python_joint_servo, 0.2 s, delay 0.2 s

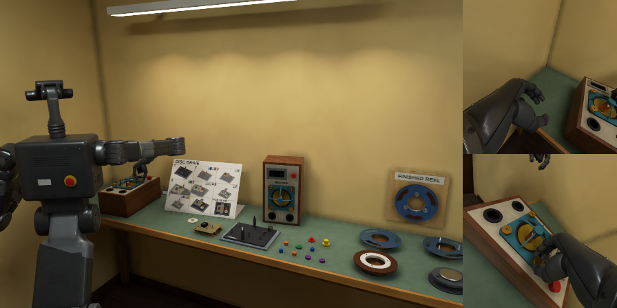R joints 81 49 -94 79 117 -56 -60, 511 -222 154, 0 -1 -100, 22 97 -1, 14, tips 15 34 124, 24 62 126, 5 62 125, -10 40 61, -21 39 55. L joints 5 23 -9 138 25 -79 67, 403 130 222, 25 -66 -71, -94 -35 0, 29, tips 15 -25 124, 24 -68 125, 6 -69 126, -10 -40 66, -21 -39 60. Torso joints 369. Base. Camera -1505 -610 836, 96 -7 -26, -8 -100 -2
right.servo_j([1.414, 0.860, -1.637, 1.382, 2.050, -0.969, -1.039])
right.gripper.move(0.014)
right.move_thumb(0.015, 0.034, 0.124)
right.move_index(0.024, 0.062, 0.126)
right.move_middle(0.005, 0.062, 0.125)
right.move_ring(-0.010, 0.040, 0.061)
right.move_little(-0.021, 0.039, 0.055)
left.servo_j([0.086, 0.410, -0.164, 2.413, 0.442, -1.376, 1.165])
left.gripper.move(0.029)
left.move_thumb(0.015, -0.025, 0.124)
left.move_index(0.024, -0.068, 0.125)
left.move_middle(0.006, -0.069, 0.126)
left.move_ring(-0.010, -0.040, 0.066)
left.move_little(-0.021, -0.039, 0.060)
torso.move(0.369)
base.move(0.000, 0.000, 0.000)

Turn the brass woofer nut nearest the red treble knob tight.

right.servo_j([1.580, 0.958, -1.890, 1.672, 1.595, -0.606, -0.097])
right.gripper.move(0.000)
right.move_thumb(0.016, 0.046, 0.120)
right.move_index(0.022, 0.054, 0.123)
right.move_middle(0.005, 0.054, 0.122)
right.move_ring(-0.010, 0.041, 0.057)
right.move_little(-0.021, 0.040, 0.052)
left.servo_j([0.090, 0.409, -0.165, 2.416, 0.442, -1.382, 1.167])
left.move_thumb(0.015, -0.024, 0.124)
torso.move(0.368)
